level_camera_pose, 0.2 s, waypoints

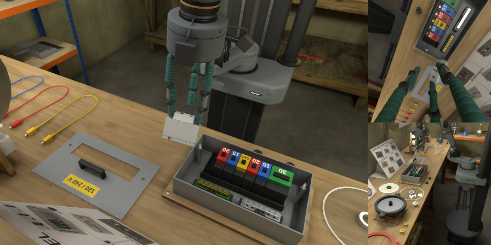R 17 342 432, -5 100 3, 69 6 -72, 51. Camera 1401, 2 66 75, 100 -3 0
R504585358495600503569506428051

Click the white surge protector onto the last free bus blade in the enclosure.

R507585359490599505579511440041
